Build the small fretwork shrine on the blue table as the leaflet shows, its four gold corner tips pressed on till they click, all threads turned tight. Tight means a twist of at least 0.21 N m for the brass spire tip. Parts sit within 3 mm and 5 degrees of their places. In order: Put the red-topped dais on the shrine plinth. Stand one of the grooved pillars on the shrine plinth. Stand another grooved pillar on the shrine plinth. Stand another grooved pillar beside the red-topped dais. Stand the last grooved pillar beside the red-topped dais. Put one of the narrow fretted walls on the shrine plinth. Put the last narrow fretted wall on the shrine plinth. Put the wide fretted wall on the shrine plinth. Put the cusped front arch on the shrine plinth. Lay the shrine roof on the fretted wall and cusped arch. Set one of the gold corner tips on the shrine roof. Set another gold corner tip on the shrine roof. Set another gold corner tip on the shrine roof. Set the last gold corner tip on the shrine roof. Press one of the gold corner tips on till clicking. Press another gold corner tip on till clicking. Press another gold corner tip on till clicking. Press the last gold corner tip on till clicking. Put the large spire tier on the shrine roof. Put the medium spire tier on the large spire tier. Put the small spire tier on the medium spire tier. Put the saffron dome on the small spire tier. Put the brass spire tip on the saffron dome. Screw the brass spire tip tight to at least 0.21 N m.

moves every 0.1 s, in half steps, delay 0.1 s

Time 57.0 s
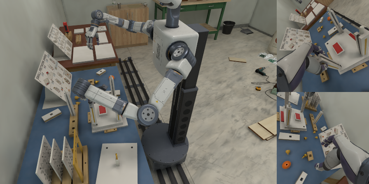C539 R414643568500600500456500410070t516504625i524590626m506589625r490540566l478539560e485628627 L430672433497600499523500403018t516469624i524436625m506436624r490457556l478458551e507650390

L502488501500500500500
hold
hold
hold
hold
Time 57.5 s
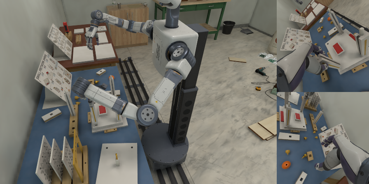C539 R413643567500600500456500410070t516504625i524590626m506589625r490540566l478539560e485628627 L430670433497600499523500403018t517469624i524436625m506435625r490457556l478458551e507650389

L498500499
L496500501
L497500501
hold
L500504500
